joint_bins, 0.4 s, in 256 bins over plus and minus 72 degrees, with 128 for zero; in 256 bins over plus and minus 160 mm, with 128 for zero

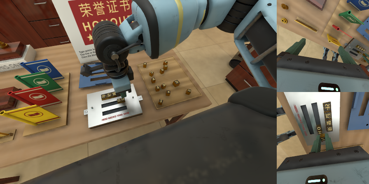R joints 134 21 -102 112 -82 80 0, 426 -42 72, 1 -1 -100, 100 0 1, 15. L joints 152 65 -97 109 -71 105 -123, 450 350 233, 0 0 -100, 20 -98 0, 110. Torso joints 338. Base. Head -20 58. Camera 201 -24 424, 49 -18 -85, -35 -94 0

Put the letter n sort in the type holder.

125 117 128 121 127 126 139 24 128 128 128 128 128 128 128 255 128 128 128 128 128 128
